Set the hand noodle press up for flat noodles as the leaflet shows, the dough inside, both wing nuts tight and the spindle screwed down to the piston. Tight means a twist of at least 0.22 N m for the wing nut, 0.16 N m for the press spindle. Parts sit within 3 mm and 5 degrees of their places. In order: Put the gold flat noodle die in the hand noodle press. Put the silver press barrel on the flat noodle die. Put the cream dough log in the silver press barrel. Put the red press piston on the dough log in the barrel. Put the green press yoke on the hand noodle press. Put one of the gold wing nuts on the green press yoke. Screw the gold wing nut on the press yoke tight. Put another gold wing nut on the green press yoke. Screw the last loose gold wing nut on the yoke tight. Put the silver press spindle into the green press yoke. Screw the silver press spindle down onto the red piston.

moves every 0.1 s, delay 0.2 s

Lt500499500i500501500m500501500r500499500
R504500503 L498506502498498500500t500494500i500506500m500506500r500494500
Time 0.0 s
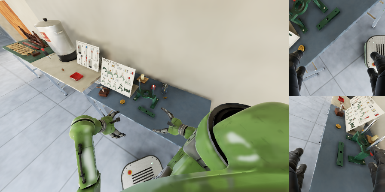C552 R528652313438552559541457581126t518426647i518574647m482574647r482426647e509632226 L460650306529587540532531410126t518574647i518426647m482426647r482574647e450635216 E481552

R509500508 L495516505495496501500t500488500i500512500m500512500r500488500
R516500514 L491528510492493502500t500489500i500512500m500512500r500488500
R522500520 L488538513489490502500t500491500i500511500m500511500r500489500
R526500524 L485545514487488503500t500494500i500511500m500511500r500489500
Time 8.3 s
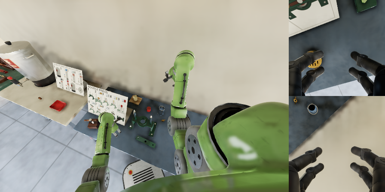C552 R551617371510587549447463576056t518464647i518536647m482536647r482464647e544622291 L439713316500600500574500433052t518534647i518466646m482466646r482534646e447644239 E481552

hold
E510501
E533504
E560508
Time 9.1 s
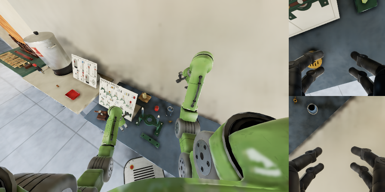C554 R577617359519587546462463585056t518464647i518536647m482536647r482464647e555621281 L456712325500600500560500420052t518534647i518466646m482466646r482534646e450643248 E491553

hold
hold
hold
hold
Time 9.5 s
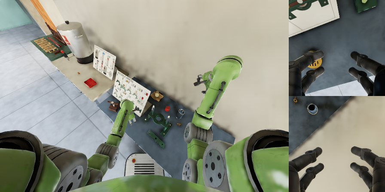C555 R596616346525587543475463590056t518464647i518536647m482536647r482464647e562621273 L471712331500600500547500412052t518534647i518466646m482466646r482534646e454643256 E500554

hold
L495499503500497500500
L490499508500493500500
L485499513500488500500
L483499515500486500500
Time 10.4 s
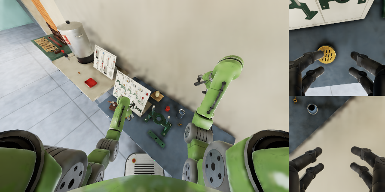C555 R596616346526587543475463590056t518464647i518536647m482536647r482464647e562621272 L464712339500600500566500425052t518534647i518466646m482466646r482534646e454641262 E500554

L494499506
hold
L500498499501500500500
hold
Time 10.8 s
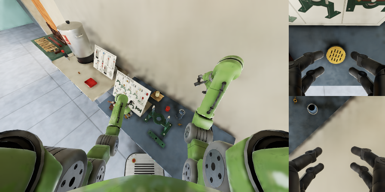C555 R596616345526587543475463590056t518464647i518536647m482536647r482464647e562621272 L460712343500600499574499433052t518534647i518466646m482466646r482534646e453640267 E500554

hold
L499505500
L499510500
L499514500
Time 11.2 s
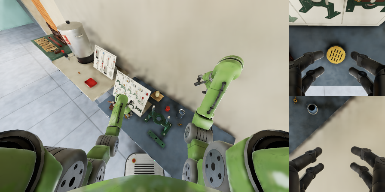C555 R596616346526587543475463590056t518464647i518536647m482536647r482464647e562621273 L460711343500600500574500433052t518534647i518466646m482466646r482534646e453640267 E500554

L500516499
L500515499
L499512499
L499506499
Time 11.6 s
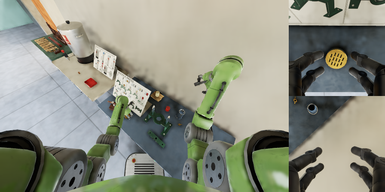C555 R596616346526587543475463590056t518464647i518536647m482536647r482464647e562621272 L460718343500600500574500433052t518534647i518466646m482466646r482534646e453641267 E500554

hold
hold
L500500499
L500502499
L500504499
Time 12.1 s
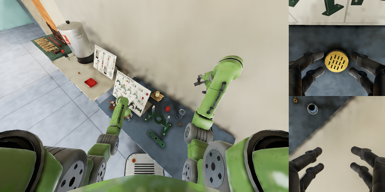C555 R596616346526587543475463590056t518464647i518536647m482536647r482464647e562621272 L460720343500600500574500433052t518534647i518466646m482466646r482534646e453641268 E500554

L500504499
L500504499
L500505499
L500506499
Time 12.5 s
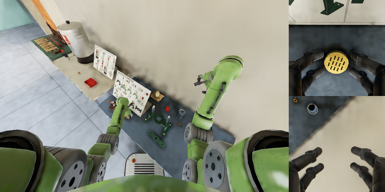C555 R596616346526587543475463590056t518464647i518536647m482536647r482464647e562621272 L460722343500600500574500433052t518534647i518466646m482466646r482534646e453641268 E500554

L500499499
hold
hold
hold
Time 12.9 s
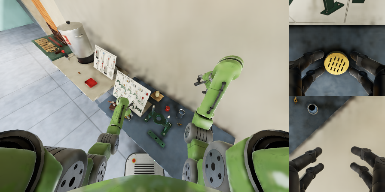C555 R596616346526587543475463590056t518464647i518536647m482536647r482464647e562621273 L460722344500600500574500433052t518534647i518466646m482466646r482534646e453641270 E500554

hold
hold
L499499498
L499498498t500497500i500503500m500503500r500497500
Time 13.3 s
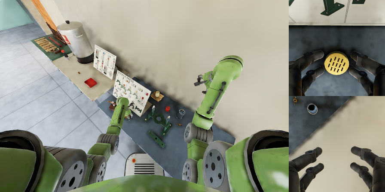C555 R596616345526587543475463590056t518464647i518536647m482536647r482464647e562621272 L460722343500600500574500433052t518534647i518466646m482466646r482534646e453641268 E500554

Lt500495500i500505500m500505500r500495500
Lt500495500
Lt500495500i500505500m500505500r500495500
Lt500495500i500505500m500505500r500495500
